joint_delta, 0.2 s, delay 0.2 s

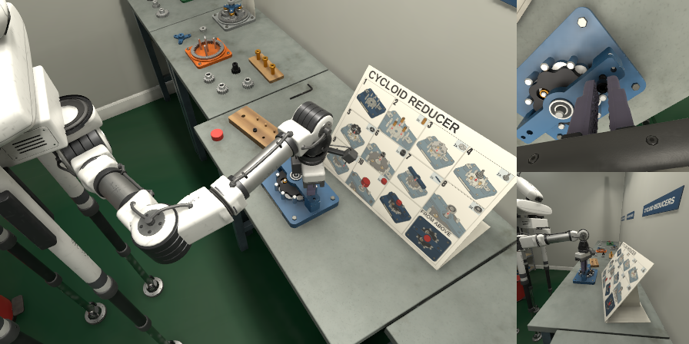R joints 77 94 -81 93 95 -99 -140, 703 -276 93, 1 0 -100, -39 -92 -1, 12. Torso joints 595. Base. Camera 411 -754 846, 21 60 -77, 90 -42 -9

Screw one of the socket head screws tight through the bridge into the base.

R501490494504490506501488 B500500500
